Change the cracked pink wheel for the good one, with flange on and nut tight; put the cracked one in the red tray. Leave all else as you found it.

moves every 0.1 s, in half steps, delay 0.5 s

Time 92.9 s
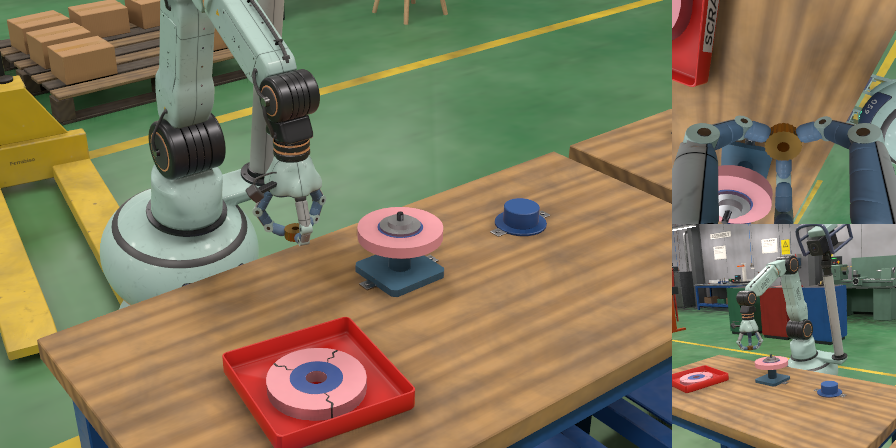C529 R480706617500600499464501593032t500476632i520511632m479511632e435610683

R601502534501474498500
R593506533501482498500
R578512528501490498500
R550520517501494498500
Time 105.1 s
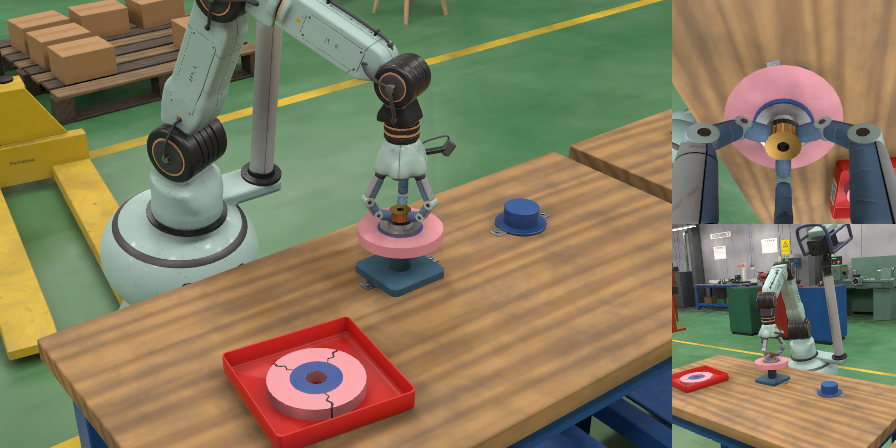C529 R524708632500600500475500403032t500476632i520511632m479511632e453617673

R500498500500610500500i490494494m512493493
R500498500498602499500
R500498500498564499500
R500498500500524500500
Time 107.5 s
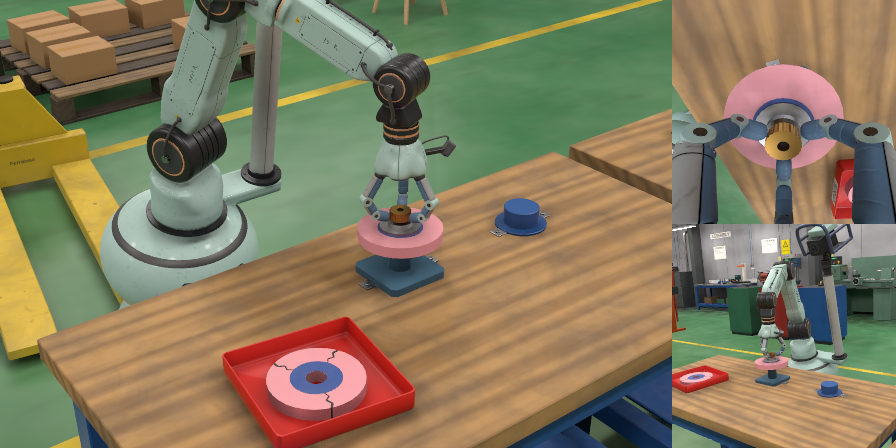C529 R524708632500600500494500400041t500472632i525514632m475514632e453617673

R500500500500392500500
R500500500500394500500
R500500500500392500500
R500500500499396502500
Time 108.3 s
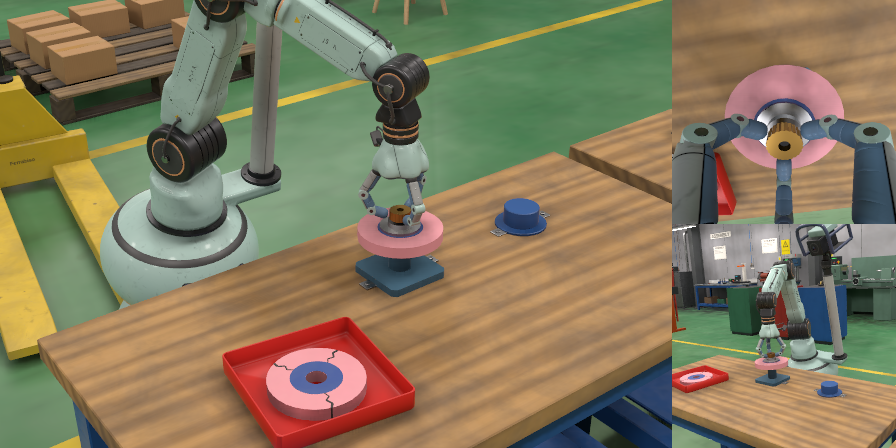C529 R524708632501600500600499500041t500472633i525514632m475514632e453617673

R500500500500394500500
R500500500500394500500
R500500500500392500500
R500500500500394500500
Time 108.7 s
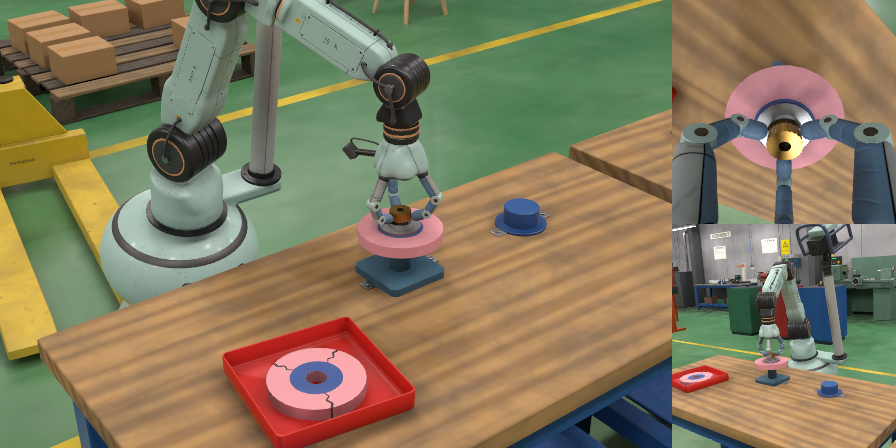C529 R524708632500600500569500572041t500472633i525514632m475514632e453617673

R500500500500394500500
R500500500500402500500
R500500500500440500500
R500500500500480500500
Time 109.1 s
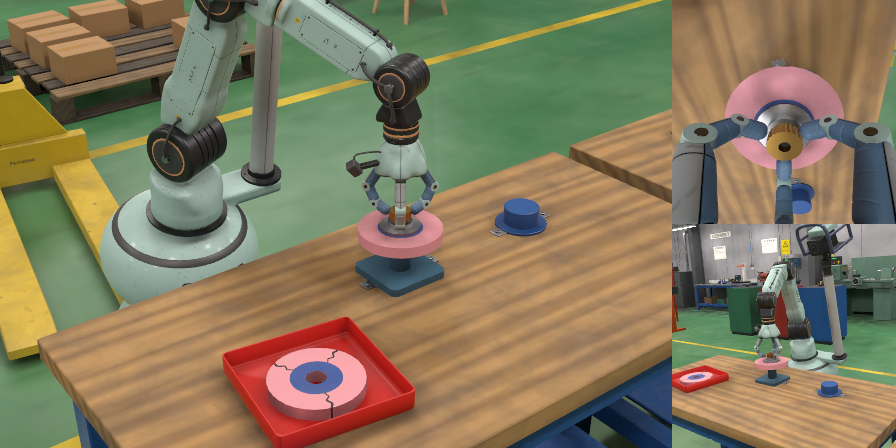C529 R524708632500600500495500600041t500472633i525514632m475514632e453617673

hold
hold
Rt500505500i496498500m504498500
R500500500500502500500
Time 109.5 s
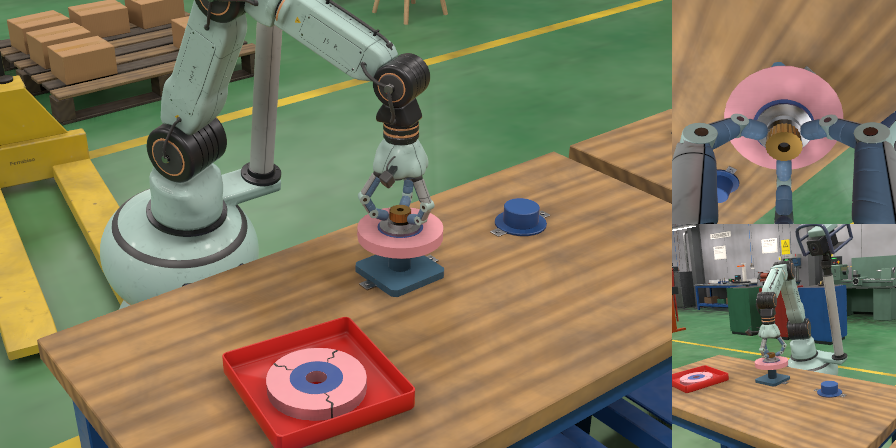C529 R524708632500600500429500570041t500472633i525514632m475514632e453617673

R500500500500508500500t500505500i496498500m504498500
R500500500500518500500t500499500i496498500m499500500
R500502500500554500500t500500498i497499498m503498498
R500502500500590500500t500504497i493496496m508495496
R500500500500606500500t500507496i491496494m510493494
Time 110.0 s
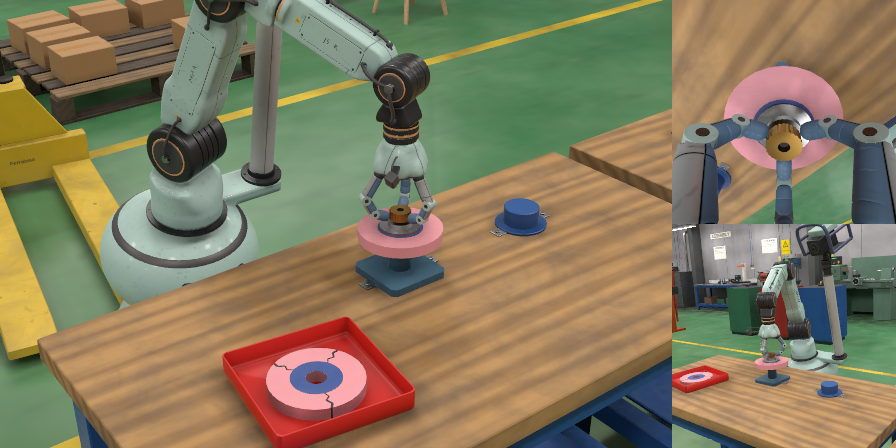C529 R524708632500600500427500568037t500474633i523513632m477513632e453617673

R500500500500606500500i490496495
R500500500500608500500t500507497i489495494m511493494
R500498500500610500500t500508496i488495493m512492493
R500498500500608500500
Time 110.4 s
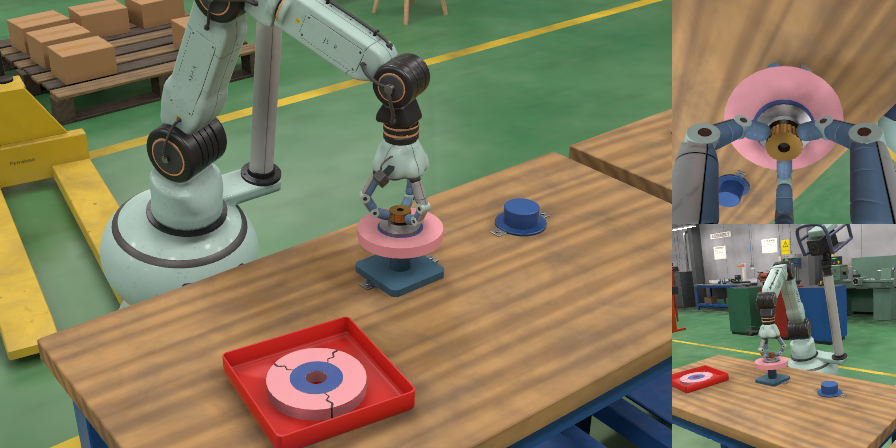C529 R524708632500600500450500587034t500475632i521512632m478513632e453617673

R500500500500610500500
R501500498500608500500
R501498498500608500500
R501498498500608500500
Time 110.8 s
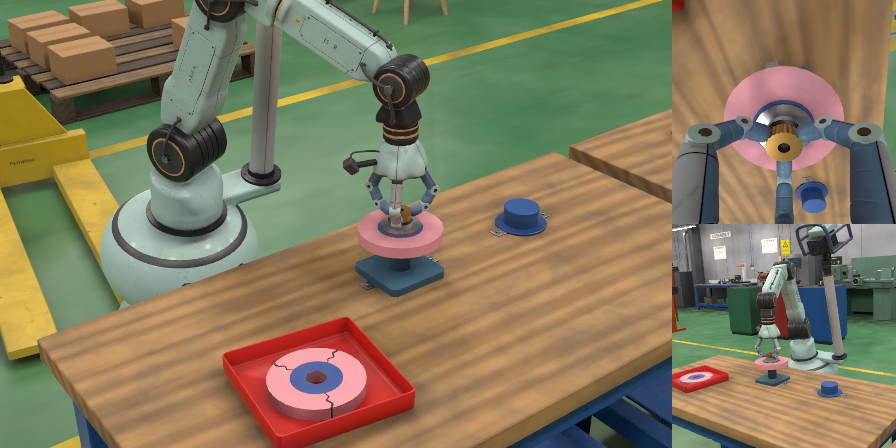C529 R524709632500600500529500596032t500476632i521511632m479513632e453617673

R501500498500610500500
R501500498500610500500
R499498497500610500500
R499498497500608500500
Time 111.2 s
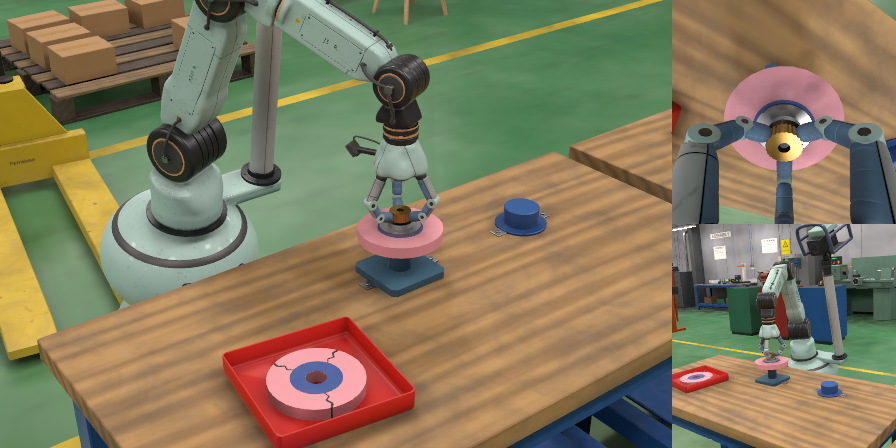C529 R524709632500600500590500544032t500476632i521511632m479513632e453617673

R499500497498608499500
R499500497498608499500
R499500497501610498500
R499500497501608498500
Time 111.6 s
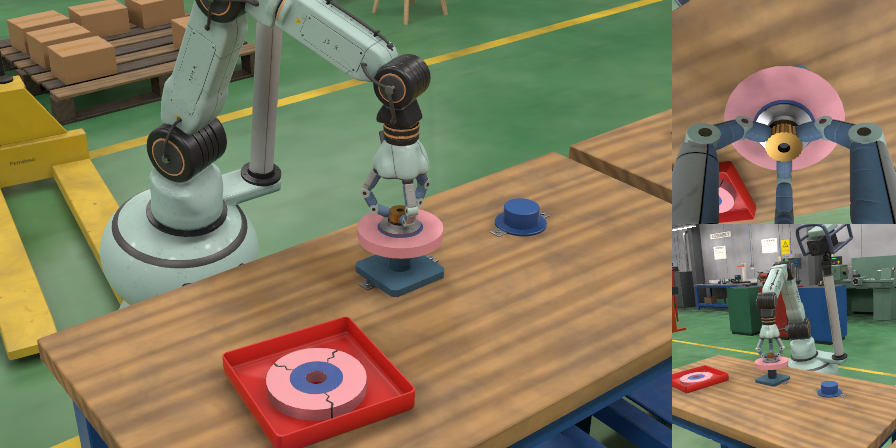C529 R524709632500600500593500463032t500476632i521511632m479513632e453617673

R498498499500608500500
R498498499500606500500
R498500499500608500500i487495493m511491493
R498500499500608500500
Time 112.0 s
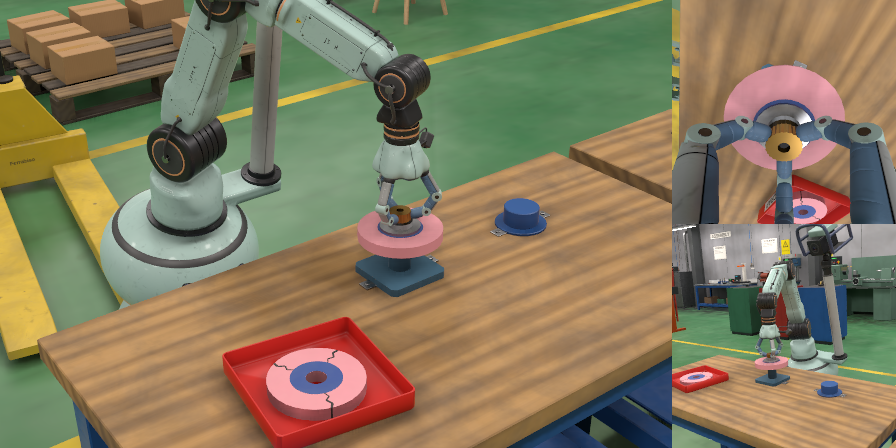C529 R524709632500600500536500407032t500476632i521511632m479512632e453617673

R498498499500608500500
R498498499500610500500
R498500499500610500500
R499500502500610500500
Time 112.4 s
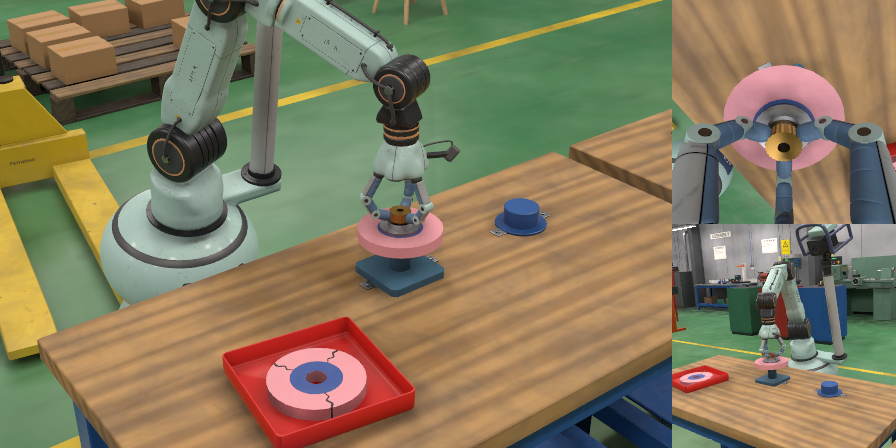C529 R524709632500600500456500410032t500476632i521511632m479512632e453617673

R499498502499600502500
R500498500499562502500
R500500500498522499500
hold
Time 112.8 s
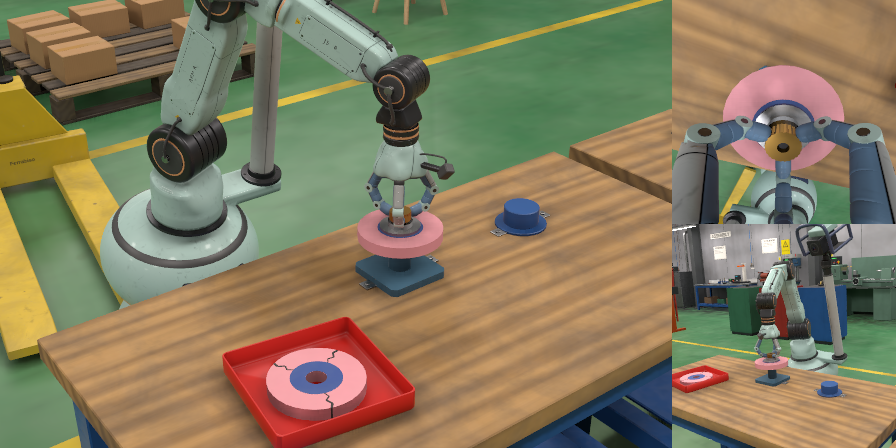C529 R524709632501600500404501471032t500476632i520511632m478511632e453617673

hold
R500498500500496500500t500506497i492496495m510494494
R500498500500492500500t500502499i497498498m504498498
R500500500500480500500t500499500i501500500m499501500
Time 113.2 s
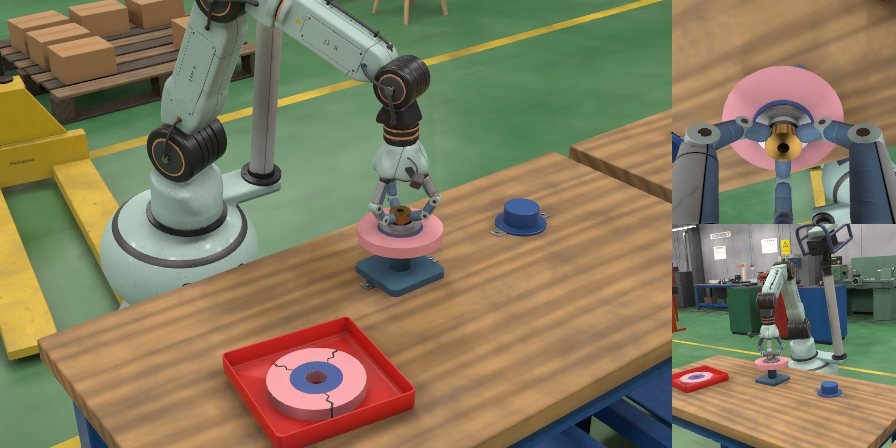C529 R524709632500600500404500529032t500476632i520511632m478511632e453617673

R500500500500464500500t500497500i503501500m498502500
R500500500499434502500t500497500i503501500m498502500
R500500500499406502500i502501500
R499500502500394500500
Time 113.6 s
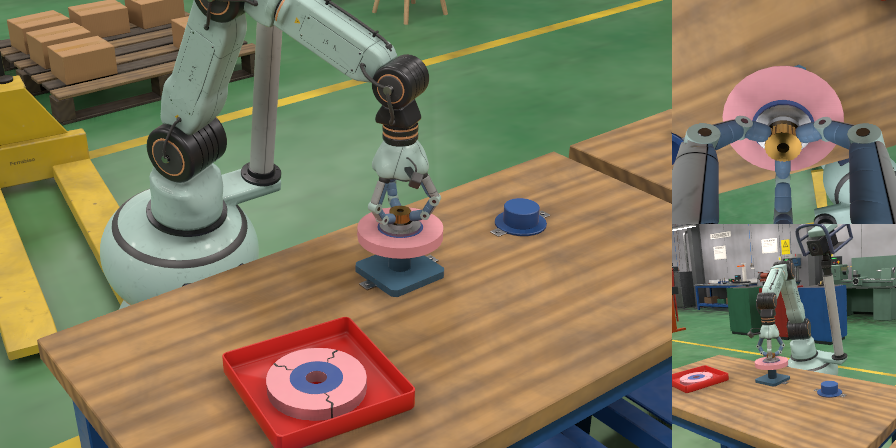C529 R524709632501600499404501528032t500476632i520511632m478511632e453617673

R499500502500394500500i501501500
R500500500500394500500i501501500
R501500498502392501500m500501500
R500500500502394501500
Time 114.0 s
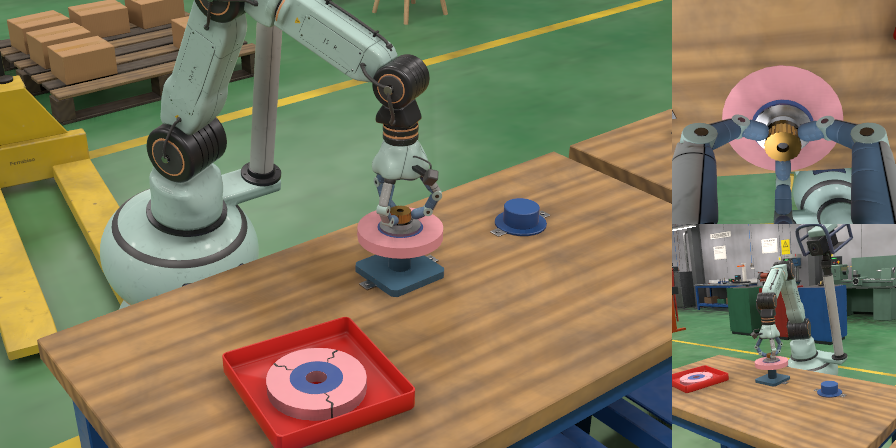C529 R524709632500600499401500490038t500473632i522513632m476513632e453617673

R500500500500394500500i501501500
R500500500500394500500
R500500500500392500500
R500500500500392500500
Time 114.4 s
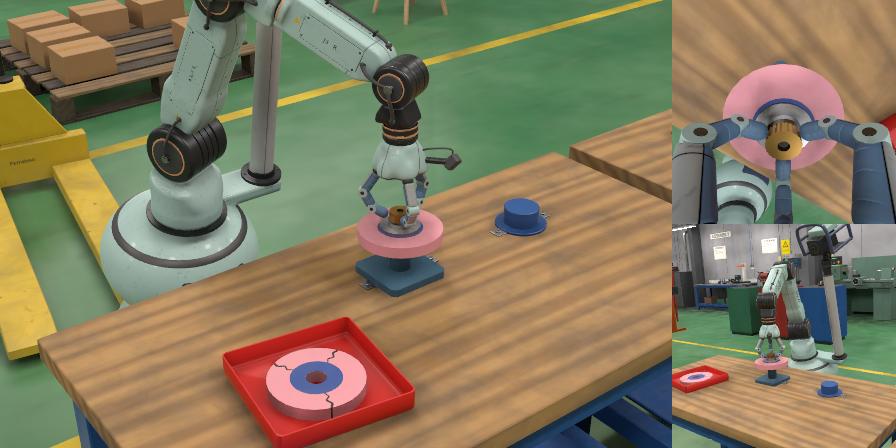C529 R524709632501600499439500421040t500472632i524514632m475513632e453617674

R500500500500392500500
R500500500500394500500
R500500500500394500500
R500500500500394500500
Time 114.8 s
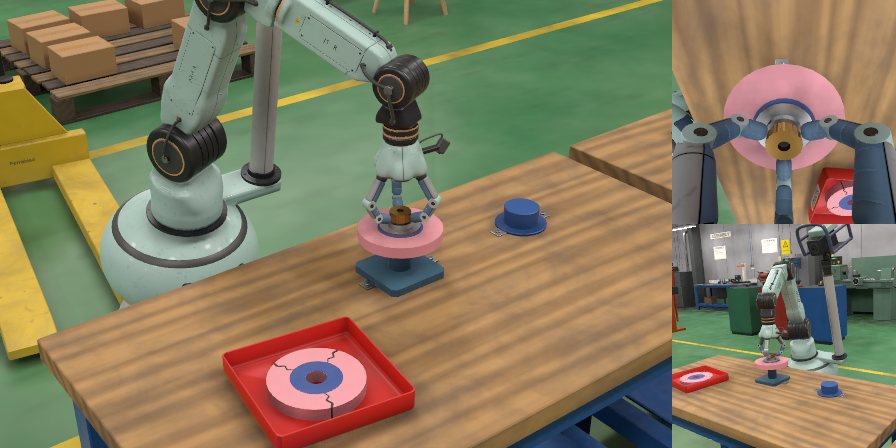C529 R524709632500600500515500401041t500472632i524514632m475514632e453617673

R500500500500394500500
R500500500499392502500
R500500500499394502500
R502500501500394500500
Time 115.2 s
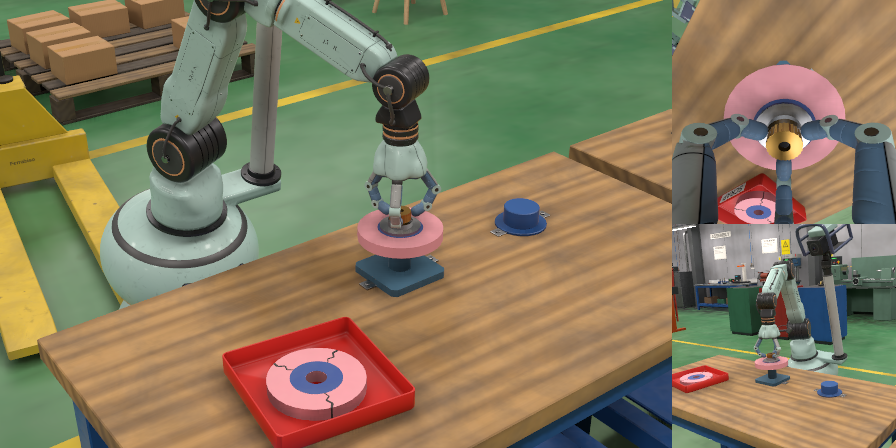C529 R524709632501600500582499443041t500472632i525515632m475514632e453617673

R500500500500392500500
R500500500500396500500
R500500500500396500500
R500500500500394500500
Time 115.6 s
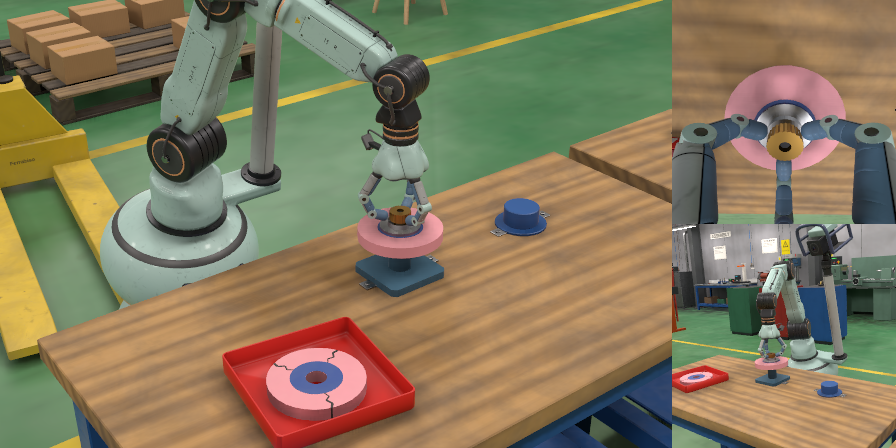C529 R524709632500600500598500520041t500472632i525515632m475514632e453617673

R500500500500394500500
R500500500500392500500
R500500500500392500500
R500500500500396500500
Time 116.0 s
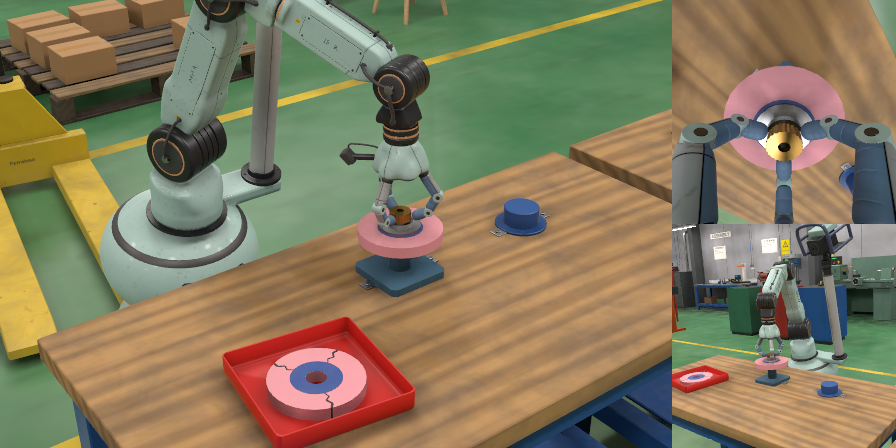C529 R524709632500600500553500585041t500472632i525515632m475514632e453617673

R500500500500402500500
R500500500500440500500
R500500500500478500500
hold
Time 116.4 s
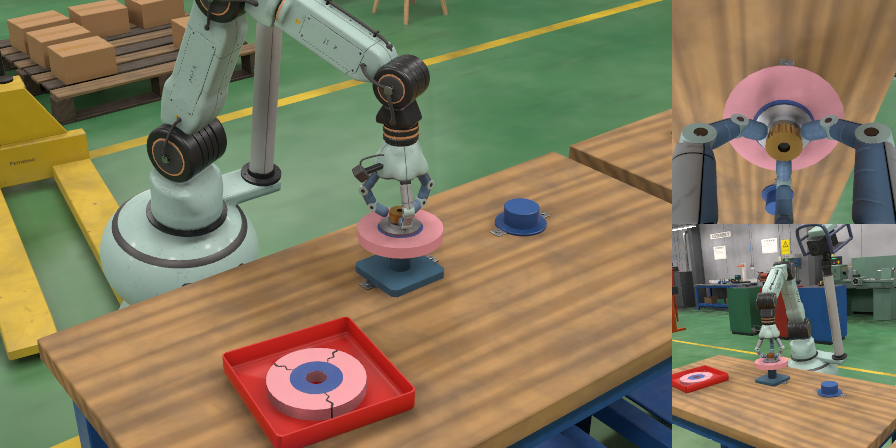C529 R524709632500600500475500597041t500472632i525515632m475514632e453617673

hold
R500500500500502500500t500505500i496498500m504498500
R500500500500504500500
R500500500500508500500i496498500m504498500
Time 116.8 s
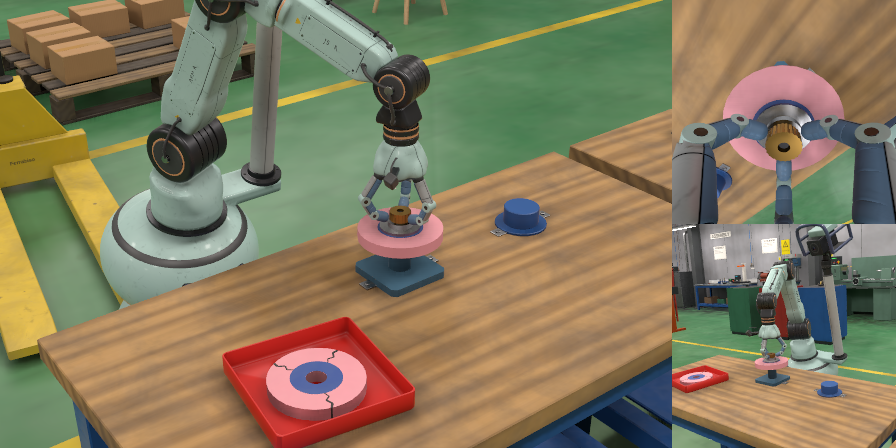C529 R524709632500600500427500568041t500472632i525515632m475514632e453617673

R499500502500518500500t500498500i496497500m500499500
R499500502500550500500t500503498i495497497m506496497
R500500500500584500500t500512493i483491489m517490488
R500500500500600500500t500517490i479489484m522487483
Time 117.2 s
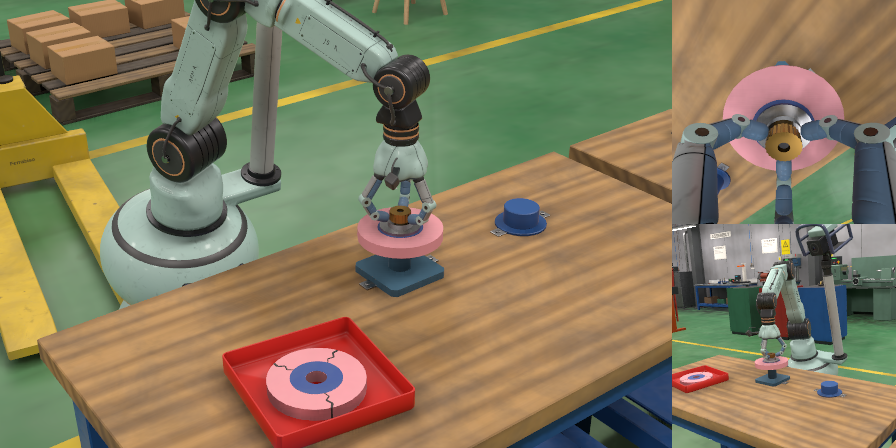C529 R524709632500600500426500568037t500474632i523514632m477513633e453617673

R500500500500600500500t500518489i477488482m523486482
R500500500500604500500t500519488i476486480m525485479
R500498500500604500500t500521486i474485477m528484476
R500498500500602500500
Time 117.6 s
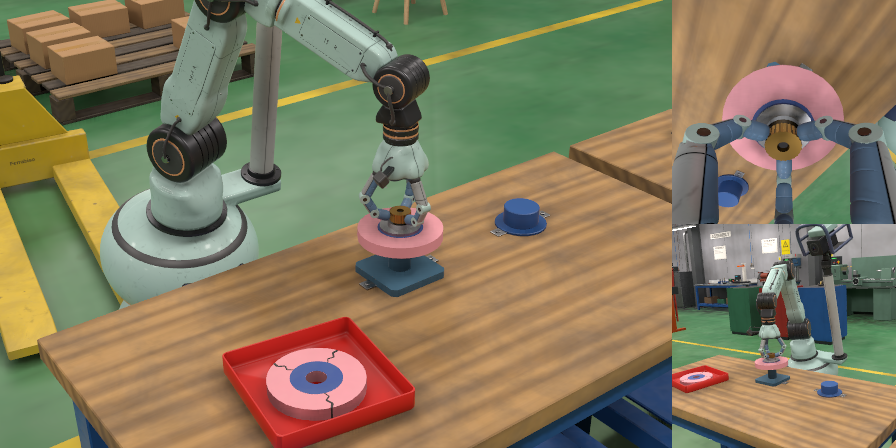C529 R524709632500600500449500586033t500475632i521511632m479512632e453617673

R501498498500602500500
R501498498500602500500i475484477
R501498498500604500500
R501498498500604500500
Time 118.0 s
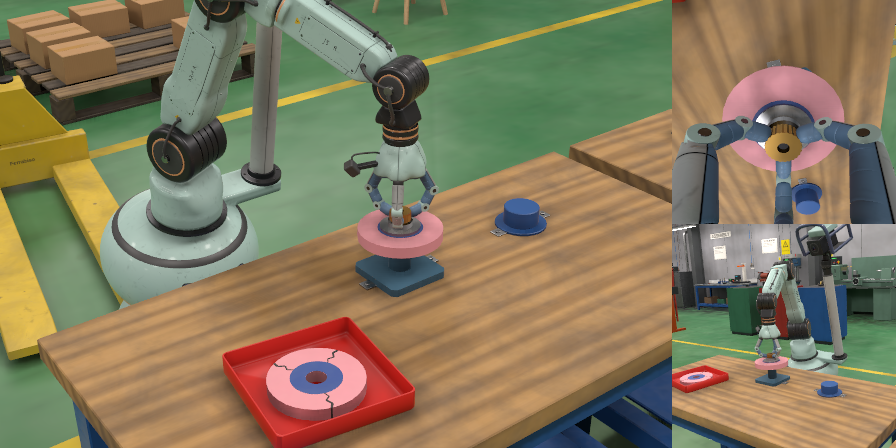C529 R524709632500600500523500597032t500476632i519512631m479512632e453617673

R501498498501602498500
R499498497501602498500
R499498497500602500500
R499498497500602500500
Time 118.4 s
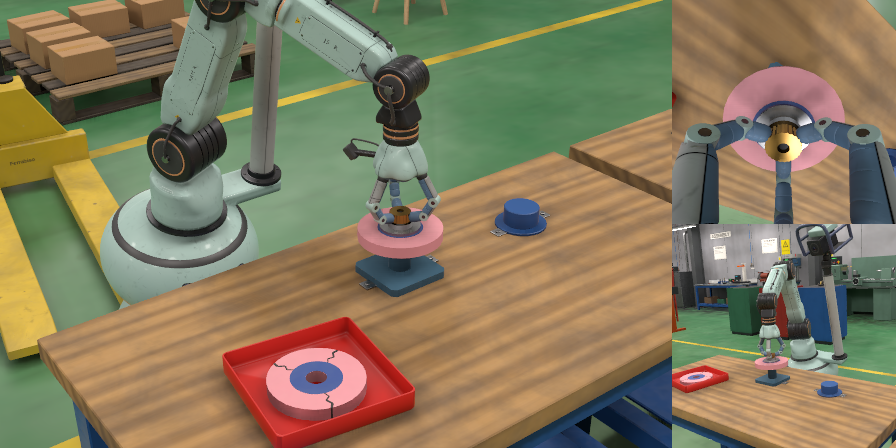C529 R524709632500600499585500553031t500476632i519512632m479512632e453617674

R498498499501604498500
R498498499501604498500
R498498499500602500500
R498498499500602500500
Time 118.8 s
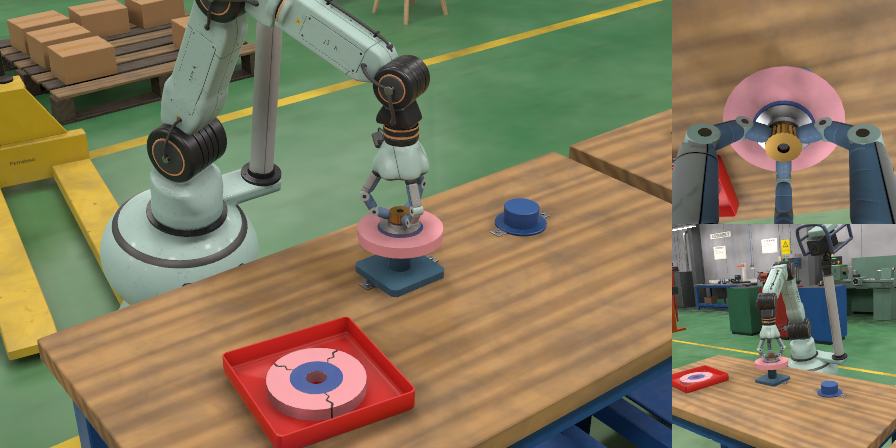C529 R524709632500600500598500479031t500476632i519512632m479512632e453617673

R498498499498598499500
R498498499498584499500
R498498499500566500500
R498498499500558500500
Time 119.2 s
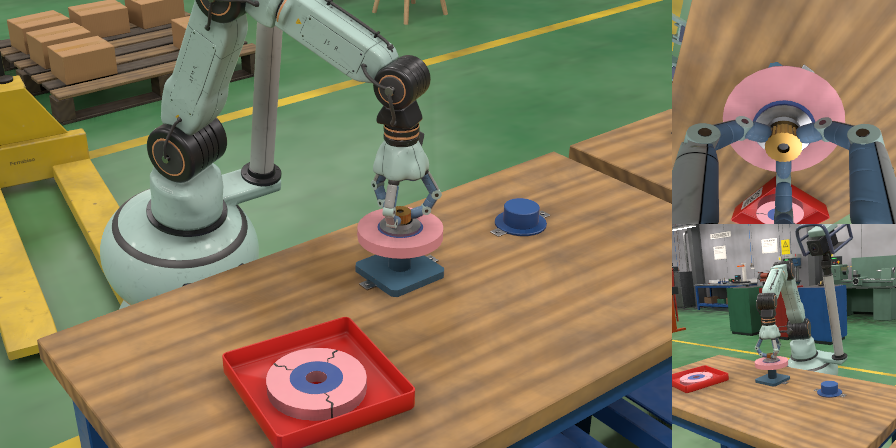C529 R524709632500600500554500416031t500476632i519512632m479512632e453617673

R497498501500556500500
R497498501498554499500
R497498501498554499500
R497498501500554500500
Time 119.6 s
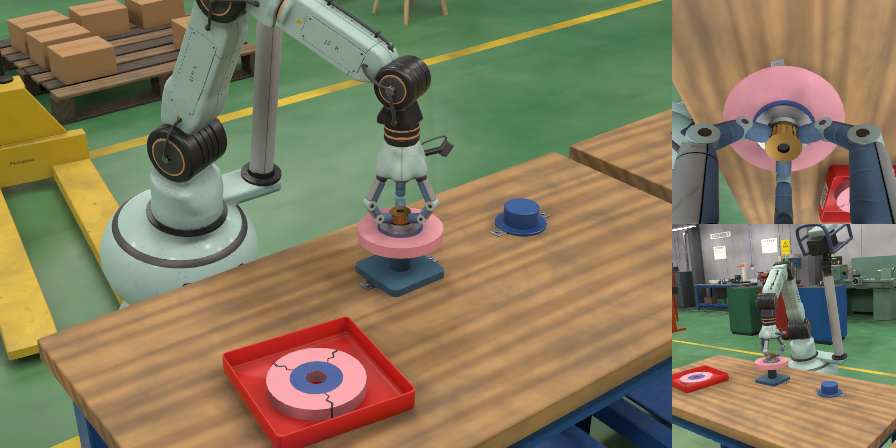C529 R524709632500600500490500400031t500476632i519512632m479512632e453617673

R497498501500554500500
R497498501500554500500
R497498501500556500500
R497498501500556500500i475483476m528484475
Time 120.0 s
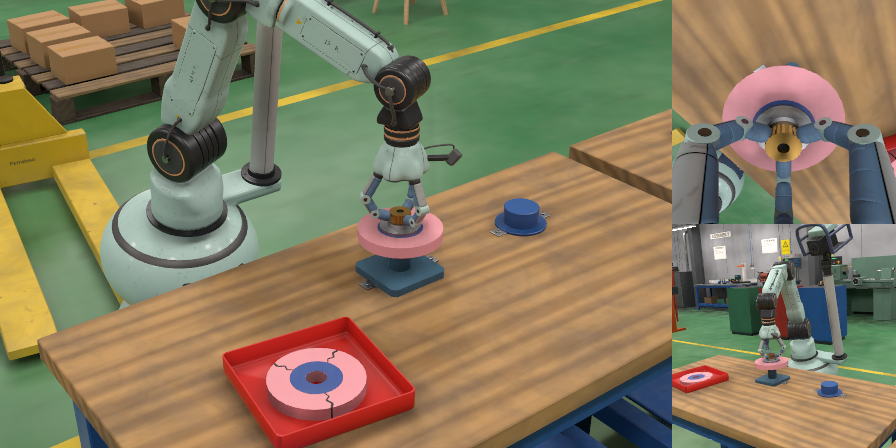C529 R524709632500600500450500414031t500476632i519512632m479512632e453617673

R497498501498556499500
R499498502497554501500
R499498502499554502500
R499498502500556500500
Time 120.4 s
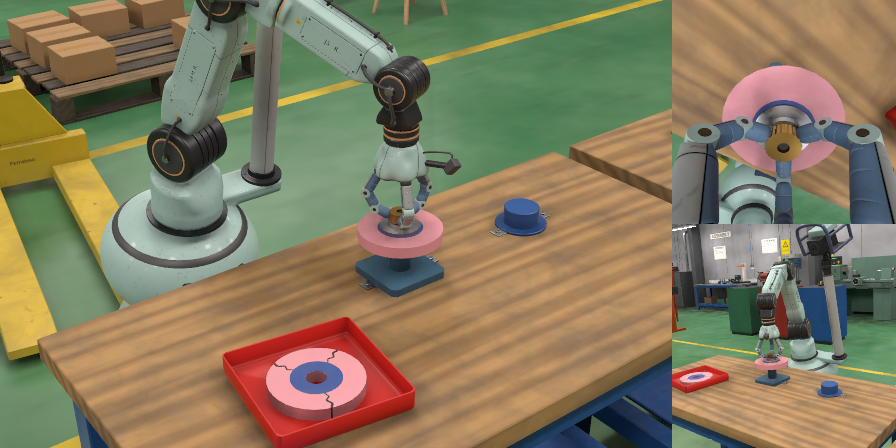C529 R524709632500600500419501441031t500476632i519512632m479512632e453617673

R499498502500554500500
R499498502500554500500
R499498502500552500500
R499498502500532500500
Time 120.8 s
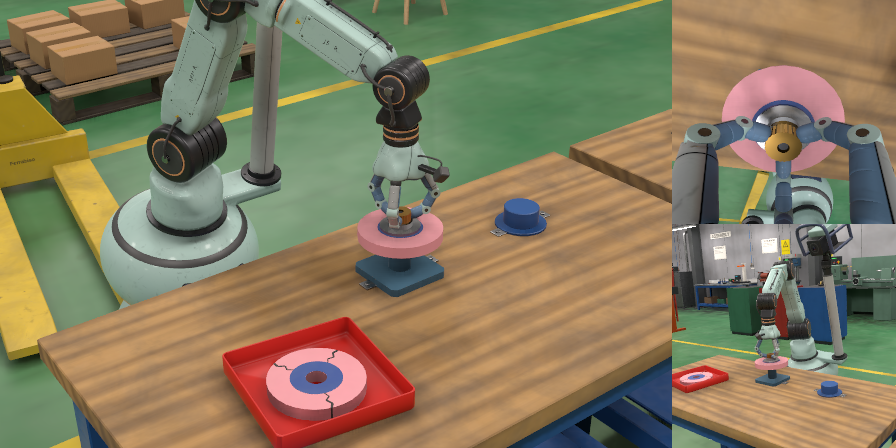C529 R524709632500600499402500480031t500476632i519512632m479512632e453617673

hold
hold
Rt500516490i480486484m523487483
R499498502500494500500t500506497i492494496m509495496
